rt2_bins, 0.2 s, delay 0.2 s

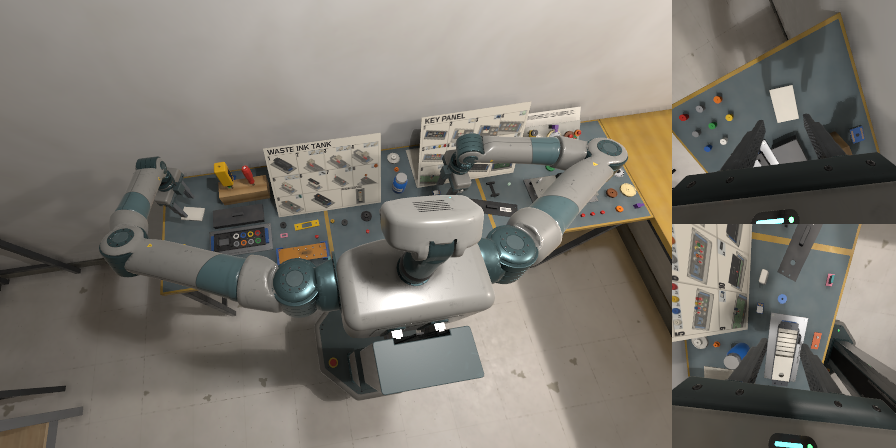R 407 -282 190, 0 0 -100, -100 0 0, 61. L 550 657 99, -1 -1 -100, 95 -30 0, 70. Base. Camera -93 177 1265, 38 -5 -92, -16 -99 -1

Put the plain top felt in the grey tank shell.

0 129 112 141 128 128 128 134 128 128 128 128 128 128 115 128 128 128
